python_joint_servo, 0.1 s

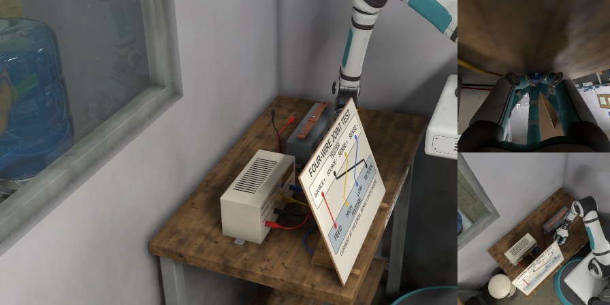R joints 23 57 111 -137 -55 -16, 412 2 22, -22 69 -69, -62 45 64, 11, tips 0 -14 147, 21 0 149, 8 11 147, -7 10 147, -13 -4 147. Torso joints 756. Base. Camera -12 1611 1069, 38 -77 -51, -91 -42 -5
arm.servo_j([0.401, 0.993, 1.939, -2.398, -0.955, -0.288])
arm.gripper.move(0.011)
arm.move_thumb(0.000, -0.014, 0.147)
arm.move_index(0.021, 0.000, 0.149)
arm.move_middle(0.008, 0.011, 0.147)
arm.move_ring(-0.007, 0.010, 0.147)
arm.move_little(-0.013, -0.004, 0.147)
torso.move(0.756)
base.move(0.000, 0.000, 0.000)

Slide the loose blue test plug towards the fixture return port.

arm.servo_j([0.405, 1.000, 1.933, -2.402, -0.954, -0.288])
arm.gripper.move(0.000)
arm.move_thumb(0.000, -0.004, 0.142)
arm.move_index(0.002, 0.000, 0.140)
arm.move_middle(0.001, 0.001, 0.140)
arm.move_ring(-0.001, 0.000, 0.140)
arm.move_little(-0.001, -0.001, 0.140)
